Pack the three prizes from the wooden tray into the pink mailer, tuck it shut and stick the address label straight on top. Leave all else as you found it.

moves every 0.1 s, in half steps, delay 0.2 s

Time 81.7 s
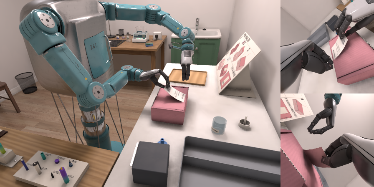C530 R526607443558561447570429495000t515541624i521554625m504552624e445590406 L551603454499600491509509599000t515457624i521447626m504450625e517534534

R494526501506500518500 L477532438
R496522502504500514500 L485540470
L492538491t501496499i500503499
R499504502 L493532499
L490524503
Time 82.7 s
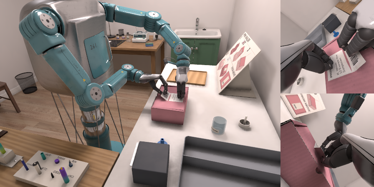C530 R524614444548572450580440491000t515541624i521555625m504551624e444591406 L541615438500600491510509599000t514456624i521447626m504450625e516540524

hold
L498520503
hold
hold
Rt499504499i500498499m500499500
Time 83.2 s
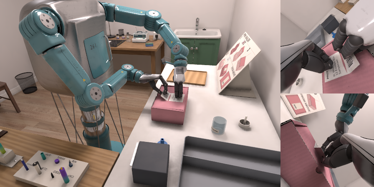C530 R524614444548572450580440491000t515541624i521555625m504551624e444591406 L540615439500600490510510599000t513455623i521448625m504449625e516540524

R500498500t500501500i500499500m500499500e507496498
R500496500t500499500i500501500m500501500
R500494500t500498500i500501500m500502500
Rt500498500i500502500m500503500
R499494502t499497500i500503500m500503500
R499494502t499494500i500506500m500507500
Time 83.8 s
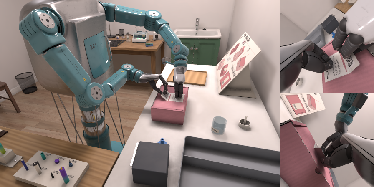C530 R524614444548572450580440491000t516540624i521556625m504552624e444591406 L540615439500600490510510599000t514455623i521447625m504450625e516540524

R498494503t498489499i500508500m500510500 L495520503
R493494502t498488499m500509501
R490496503t497489499m500506501
R489498504
R488498506t496494500
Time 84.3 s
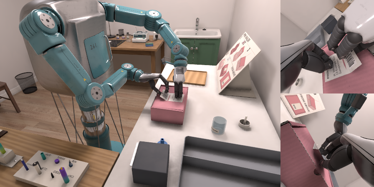C530 R523613444548572450580440491020t517529624i521564625m504563625e444591406 L540615439499600491510509599000t515455623i521447626m504450625e516540524

R487498507
R488498506t498498500
R490500503t500503501
R490500503t501505501
R488500503
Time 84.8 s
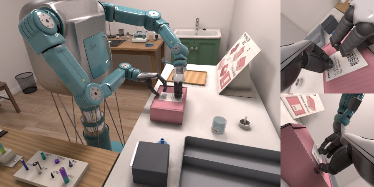C530 R520612445549572450580440491026t514523624i521565625m504565625e443592406 L540615439500600490510510599000t515454623i521447626m504450625e516540524

R490500503
R494502501
hold
hold
hold
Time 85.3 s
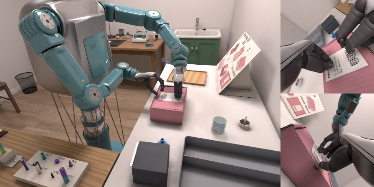C530 R517612446548572450580440491022t515528624i521565625m504565625e441592406 L540615439500600490510510599000t515454623i521447626m504450625e516540524

hold
hold
R504502498
hold
hold
R503500500
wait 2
R481492498t500494500i500506500m500506500 L485516503
R461482492t500488500i500512500m500512500 L469512506
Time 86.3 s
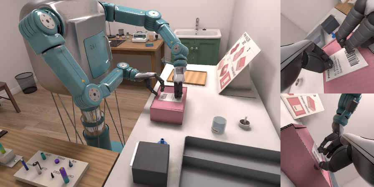C530 R518612446548572450580440491022t515528624i521565625m504565625e442592406 L540615439500600490510510599000t515454623i521447626m504450625e516540524

R453472465t500484500i500516500m500516500e478502457 L456510511502500501500
R456464437t500486500i500514500m500514500e474498433 L450510514
R465462416e453500427 L450510514
R472466406 L450508514
R480472400 L449508518
